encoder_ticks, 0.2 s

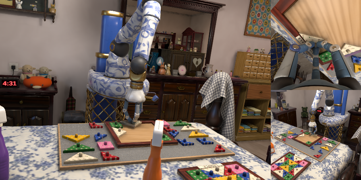R joints -20 40 -25 129 51 20 15, 408 -11 46, 1 0 -100, 45 -89 0, 7, tips 0 -12 146, 9 5 146, -10 5 146. Torso joints 470. Base. Camera 1343 -388 388, -91 36 -20, 35 93 10
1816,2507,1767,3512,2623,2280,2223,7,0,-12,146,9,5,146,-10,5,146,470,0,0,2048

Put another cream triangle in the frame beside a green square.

1825,2510,1778,3516,2631,2270,2215,0,0,-6,143,0,0,141,-2,-1,141,470,0,0,2048
